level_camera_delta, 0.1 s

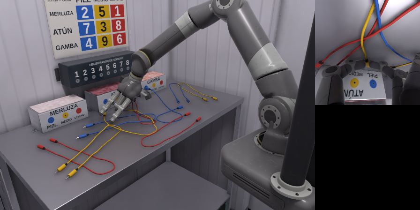R -180 467 1069, -42 89 16, -44 -5 -90, 7, tips 0 -17 158, 30 125 156, 0 14 160, -30 122 159. Base. Camera 475, -1 39 92, 100 2 0

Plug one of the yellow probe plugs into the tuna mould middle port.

R500500500500500500493t500503500i500499501m500496500r500503497 B500500500
